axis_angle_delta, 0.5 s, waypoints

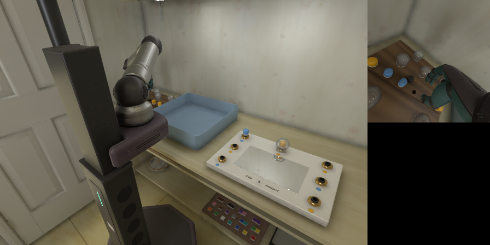R 526 522 123, -1 0 -100, 100 6 -1, 35, tips 15 22 124, 24 71 125, 6 72 125, -10 40 66, -22 39 59. Base. Camera -309 -584 606, 64 59 -49, 65 -76 -5

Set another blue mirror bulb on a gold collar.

position: 0.2 6.3 -4.2; rotation: 0.01 -0.03 1.00 14.9; gripper: 3.5; thumb: 0.0 0.0 0.0; index: 0.0 0.0 0.0; middle: 0.0 0.0 0.0; ring: 0.0 0.0 0.0; little: 0.0 0.0 -0.1
base: 0.0 0.0 0.0
